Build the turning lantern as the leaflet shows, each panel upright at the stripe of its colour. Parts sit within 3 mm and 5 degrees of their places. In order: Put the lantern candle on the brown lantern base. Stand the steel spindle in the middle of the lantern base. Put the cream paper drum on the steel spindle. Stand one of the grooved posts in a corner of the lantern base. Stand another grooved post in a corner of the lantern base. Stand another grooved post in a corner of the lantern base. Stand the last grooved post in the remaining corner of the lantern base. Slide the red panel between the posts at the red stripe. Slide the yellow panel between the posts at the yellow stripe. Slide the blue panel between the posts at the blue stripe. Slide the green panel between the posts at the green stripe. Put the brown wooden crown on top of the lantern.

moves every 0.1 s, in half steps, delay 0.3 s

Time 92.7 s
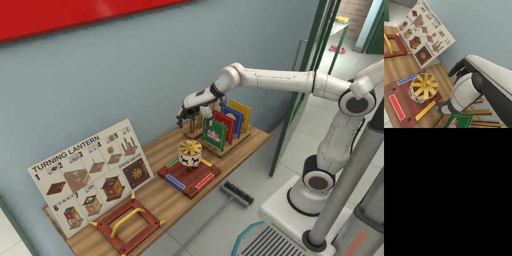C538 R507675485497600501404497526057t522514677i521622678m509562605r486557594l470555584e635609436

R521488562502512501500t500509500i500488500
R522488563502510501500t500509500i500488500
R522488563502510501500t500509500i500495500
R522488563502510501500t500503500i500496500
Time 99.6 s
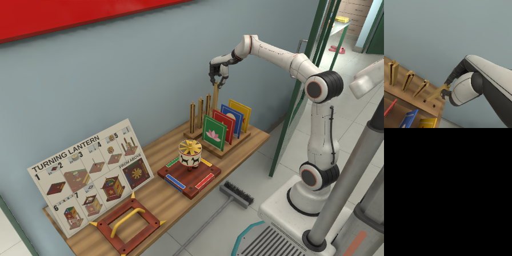C538 R537666572495600504428493569005t521547676i523582677m510564589r485561580l469560572e620613461

R515400458
R518410443
R519428422
R519448409
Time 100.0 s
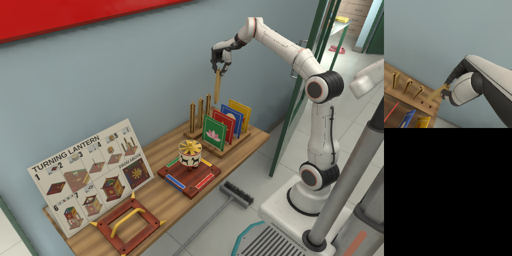C538 R539645567495600505428493569005t521547676i523582677m510564589r485561580l469560572e620612459

R519468398
R515482391
R509496389
R503502389
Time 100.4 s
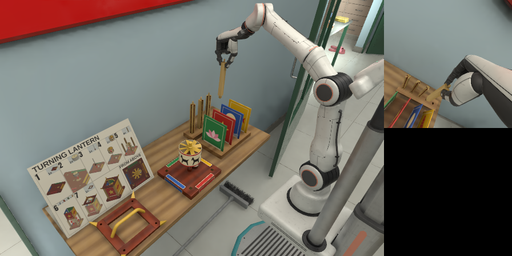C538 R543630547494600505428492569005t521547676i523582677m510564589r485561580l469560572e628609446

R495508392
R491510393
R487512392497500497500
R483512392
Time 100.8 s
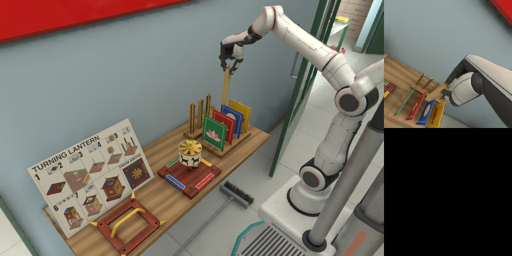C538 R544630526494600505428492569005t521547676i523582677m510564589r485561580l469560572e639609431

R478514395498500499500
R475514396
R472516397
R468518398496500499500t503514496i501488496
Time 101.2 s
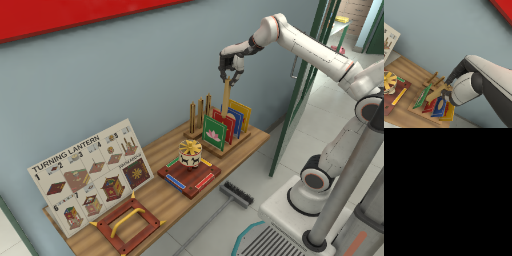C538 R541633503495600505428493569005t521547676i523582677m510564589r485561580l469560572e651611426

R463520400
R460524401
R457528404498500499500
R452530407
